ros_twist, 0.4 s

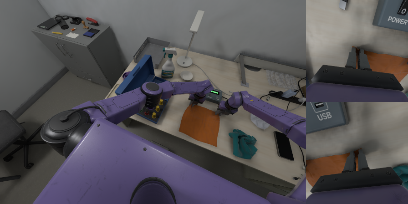R 553 -284 14, 0 0 -100, 3 -100 0, 13. L 547 -93 14, 0 0 -100, 3 -100 0, 12. Base. Head 25 62. Camera 107 27 697, 43 20 -88, 42 -91 0

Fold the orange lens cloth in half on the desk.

right_twist: {linear: {x: 0.001, y: 0.013, z: -0.001}, angular: {x: 0.00, y: -0.01, z: 0.00}}
right_gripper: {position: 0.001}
left_twist: {linear: {x: 0.000, y: -0.011, z: 0.000}, angular: {x: 0.00, y: 0.00, z: 0.00}}
left_gripper: {position: 0.001}
cmd_vel: {linear: {x: 0.000, y: 0.000}, angular: {z: 0.000}}
head: {pan: 0.00, tilt: 0.00}
